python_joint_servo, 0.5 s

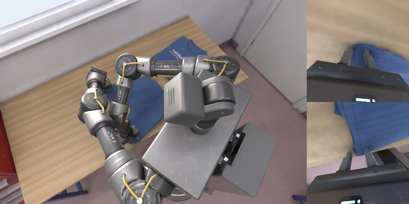R joints 83 -19 -115 94 -63 2 47, 292 97 23, -19 0 -98, -40 -91 7, 38. L joints 83 -17 -129 39 -47 18 -45, 640 -59 22, 16 -15 -98, -43 -90 7, 37. Torso joints 766. Base. Camera 69 194 1021, 24 -33 -91, -83 -56 -2
right.servo_j([1.451, -0.337, -2.010, 1.649, -1.099, 0.033, 0.826])
right.gripper.move(0.038)
left.servo_j([1.455, -0.305, -2.256, 0.678, -0.827, 0.318, -0.793])
left.gripper.move(0.037)
torso.move(0.766)
base.move(0.000, 0.000, 0.000)

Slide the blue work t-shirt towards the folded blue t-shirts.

right.servo_j([1.443, -0.336, -2.018, 1.642, -1.095, 0.028, 0.819])
left.servo_j([1.444, -0.313, -2.264, 0.660, -0.823, 0.323, -0.796])
